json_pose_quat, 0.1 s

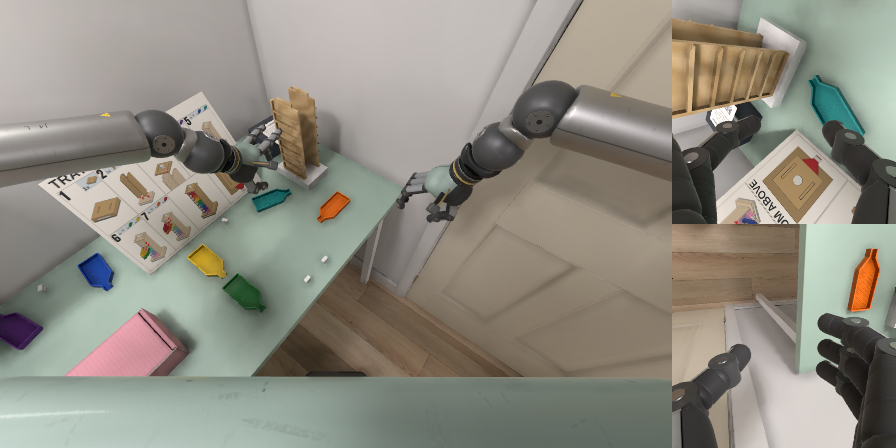R 529 -196 974, 18 29 -94, 51 79 34, 56, tips 0 -38 145, 23 36 147, 0 36 147, -23 36 146. L 663 187 965, 58 -27 -77, -75 19 -64, 52, tips 0 43 145, 23 -100 132, 0 -27 147, -23 -102 129. Base. Head 0 56. Camera 126 0 1503, 56 0 -83, 0 -100 0
{"right": {"position": [0.529, -0.196, 0.974], "rotation": [0.047, 0.278, 0.945, 0.166], "gripper": 0.056, "thumb": [0.000, -0.038, 0.145], "index": [0.023, 0.036, 0.147], "middle": [0.000, 0.036, 0.147], "ring": [-0.023, 0.036, 0.146]}, "left": {"position": [0.663, 0.187, 0.965], "rotation": [0.164, -0.560, 0.755, -0.301], "gripper": 0.052, "thumb": [0.000, 0.043, 0.145], "index": [0.023, -0.100, 0.132], "middle": [0.000, -0.027, 0.147], "ring": [-0.023, -0.102, 0.129]}, "base": [0.000, 0.000, 0.000], "head": [0.002, 0.977]}

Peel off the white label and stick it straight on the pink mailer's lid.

{"right": {"thumb": [0.000, -0.037, 0.145], "index": [0.023, 0.035, 0.147]}, "left": {"position": [0.689, 0.208, 0.965], "rotation": [0.197, -0.537, 0.743, -0.349], "gripper": 0.042, "thumb": [0.000, 0.033, 0.145], "index": [0.023, -0.102, 0.129], "middle": [0.000, -0.025, 0.147]}}
